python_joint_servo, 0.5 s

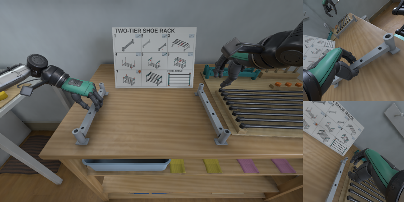R joints 75 64 -42 124 50 -81 50, 563 -231 181, 26 0 -97, 97 0 26, 30, tips 15 24 124, 24 69 125, 7 69 125, -10 40 66, -22 39 60. L joints 86 56 -71 77 123 -77 -76, 570 239 40, 3 -15 -99, 0 99 -15, 18, tips 16 -29 124, 24 -62 125, 6 -62 125, -10 -43 56, -22 -42 51. Torso joints 155. Base. Head 0 27. Camera 199 0 401, 75 0 -66, 0 -100 0
right.servo_j([1.301, 1.118, -0.738, 2.172, 0.874, -1.413, 0.865])
right.gripper.move(0.030)
right.move_thumb(0.015, 0.024, 0.124)
right.move_index(0.024, 0.069, 0.125)
right.move_middle(0.007, 0.069, 0.125)
right.move_ring(-0.010, 0.040, 0.066)
right.move_little(-0.022, 0.039, 0.060)
left.servo_j([1.502, 0.980, -1.235, 1.337, 2.140, -1.341, -1.328])
left.gripper.move(0.018)
left.move_thumb(0.016, -0.029, 0.124)
left.move_index(0.024, -0.062, 0.125)
left.move_middle(0.006, -0.062, 0.125)
left.move_ring(-0.010, -0.043, 0.056)
left.move_little(-0.022, -0.042, 0.051)
torso.move(0.155)
base.move(0.000, 0.000, 0.000)
head.move(0.001, 0.471)

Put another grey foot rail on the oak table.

right.servo_j([1.301, 1.119, -0.738, 2.173, 0.874, -1.413, 0.866])
right.move_middle(0.007, 0.069, 0.126)
right.move_little(-0.021, 0.039, 0.060)
left.servo_j([1.496, 0.973, -1.237, 1.335, 2.128, -1.334, -1.340])
left.gripper.move(0.022)
left.move_thumb(0.016, -0.028, 0.124)
left.move_index(0.023, -0.065, 0.125)
left.move_middle(0.006, -0.065, 0.125)
left.move_ring(-0.011, -0.042, 0.056)
left.move_little(-0.022, -0.042, 0.050)
